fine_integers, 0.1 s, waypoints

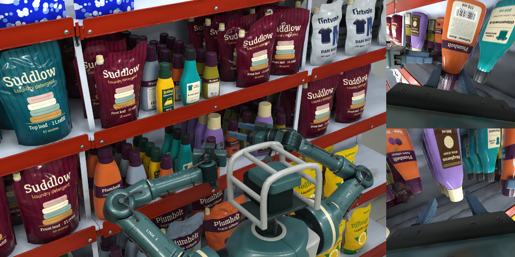R 466 -227 1220, 90 44 -5, -44 90 0, 68. L 429 -83 1213, 77 -63 -14, 63 78 -1, 40. Base. Camera -830 854 2121, 73 -50 -47, -56 -83 0
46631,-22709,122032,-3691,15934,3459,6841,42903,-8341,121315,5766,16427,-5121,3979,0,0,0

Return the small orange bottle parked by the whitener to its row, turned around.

43061,-19068,124032,-6772,15217,6370,6841,39860,-7479,122315,8890,15363,-7791,3057,20,-40,-5
